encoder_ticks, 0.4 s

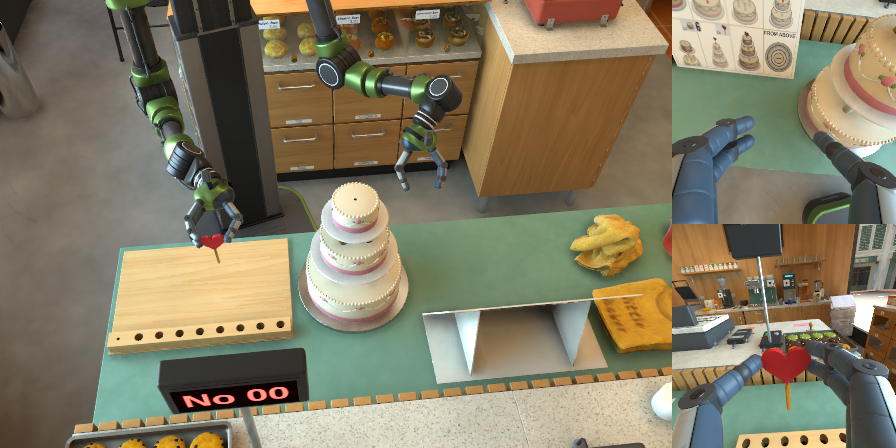R joints -2 -5 109 51 -29 44, 663 -198 1126, 96 -27 -9, -27 -96 1, 45, tips 0 -31 145, 12 31 146, -12 31 147. L joints 31 13 95 58 -106 46, 602 351 1017, 65 -17 -74, -26 -97 0, 64, tips 0 41 146, 12 -40 147, -12 -40 147. Torso joints 732. Base. Camera 1521 -235 2169, -59 22 -78, 36 93 -1
2020,1995,3290,2627,1724,2547,45,0,-31,145,12,31,146,-12,31,147,2401,2196,3124,2706,845,2575,64,0,41,146,12,-40,147,-12,-40,147,732,0,0,2048

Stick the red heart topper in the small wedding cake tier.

1843,2058,3330,2203,1728,2961,31,0,-24,144,12,24,145,-12,24,146,2401,2196,3124,2707,845,2574,64,0,41,146,12,-39,147,-12,-39,147,732,0,0,2048
